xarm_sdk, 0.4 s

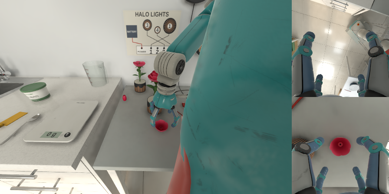R 206 -355 926, 0 0 -100, 26 96 0, 90, tips 0 -52 123, 52 0 123, 0 52 124, -52 0 123. L 412 214 1366, 0 0 -100, 0 -100 0, 126, tips 0 73 123, 73 0 123, 0 -73 123, -73 0 123. Base. Head -59 34. Camera 121 -76 1221, 42 -71 -56, -86 -51 0
right.set_servo_cartesian([206.3, -354.9, 925.9, 180.0, 0.0, 164.7])
right.set_gripper_position(607)
right.move_thumb(0.0, -51.8, 123.4)
right.move_index(51.8, 0.0, 123.5)
right.move_middle(0.0, 51.7, 123.6)
right.move_ring(-51.6, 0.0, 123.4)
left.set_servo_cartesian([411.8, 214.1, 1366.2, 180.0, 0.1, 0.0])
left.set_gripper_position(850)
left.move_thumb(0.0, 72.7, 123.1)
left.move_index(72.8, 0.0, 123.1)
left.move_middle(0.0, -72.8, 123.1)
left.move_ring(-72.8, 0.0, 123.1)
base.move(0.0, 0.0, 0.0)
head.move(-59.5, 34.4)

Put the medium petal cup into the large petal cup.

right.set_servo_cartesian([206.9, -355.4, 917.6, 180.0, 0.0, 164.7])
right.set_gripper_position(556)
right.move_thumb(0.0, -45.8, 123.4)
right.move_index(43.8, 0.0, 123.5)
right.move_middle(0.0, 44.7, 123.6)
right.move_ring(-43.6, 0.0, 123.4)
left.set_servo_cartesian([412.0, 214.0, 1366.2, 180.0, 0.1, 0.0])
